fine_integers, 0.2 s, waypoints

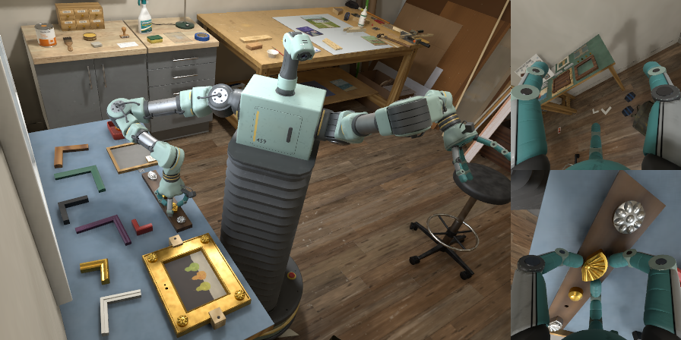R 282 -315 20, 0 0 -100, 73 -68 0, 41, tips 0 -29 132, 25 14 132, -25 14 132. L 199 620 441, 61 64 -47, 72 -70 -3, 142, tips 0 82 147, 71 -41 147, -71 -41 147. Base. Camera 1240 133 1053, -78 -13 -62, -25 96 12
28215,-31485,1973,-28777,-12572,-45,4139,0,-2875,13225,2483,1416,13246,-2493,1432,13210,19903,61976,44075,-21975,-9024,-13075,14210,0,8200,14657,7109,-4104,14653,-7108,-4104,14653,0,0,0

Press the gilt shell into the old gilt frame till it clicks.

28210,-31499,1979,-28884,-12449,-7,2044,0,-2393,13120,1882,1103,13093,-1942,1119,13054,19890,61953,44085,-21975,-9040,-13084,14210,0,8201,14656,7110,-4105,14652,-7110,-4105,14652,-3,-2,-3
